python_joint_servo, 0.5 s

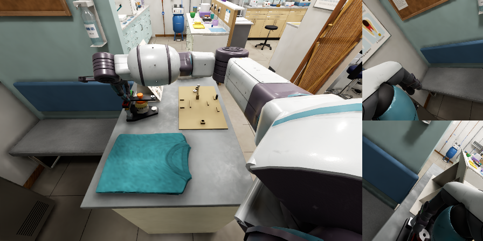R joints 101 50 -81 105 42 -95 93, 787 -290 142, 5 -4 -100, 75 -66 7, 6, tips 6 44 151, 35 65 153, 8 76 155. L joints 106 39 -45 106 61 -111 49, 721 175 466, 0 0 -100, -100 0 0, 119, tips 22 14 152, 30 -130 154, 6 -130 154. Torso joints 485. Base. Head -47 45. Camera 168 -59 571, 48 -51 -71, -73 -68 0
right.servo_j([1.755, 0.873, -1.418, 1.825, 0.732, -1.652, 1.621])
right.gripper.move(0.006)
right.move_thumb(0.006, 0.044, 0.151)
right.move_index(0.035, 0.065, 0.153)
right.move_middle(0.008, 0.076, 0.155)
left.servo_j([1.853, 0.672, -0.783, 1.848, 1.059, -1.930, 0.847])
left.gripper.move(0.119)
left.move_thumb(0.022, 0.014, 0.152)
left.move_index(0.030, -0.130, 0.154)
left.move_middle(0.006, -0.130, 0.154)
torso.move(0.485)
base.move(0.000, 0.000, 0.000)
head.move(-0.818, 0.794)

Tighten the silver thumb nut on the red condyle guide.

right.servo_j([1.753, 0.881, -1.398, 1.813, 0.791, -1.655, 1.609])
right.gripper.move(0.012)
right.move_thumb(0.006, 0.040, 0.151)
right.move_index(0.036, 0.068, 0.153)
right.move_middle(0.007, 0.079, 0.155)
left.servo_j([1.854, 0.672, -0.783, 1.849, 1.059, -1.931, 0.848])
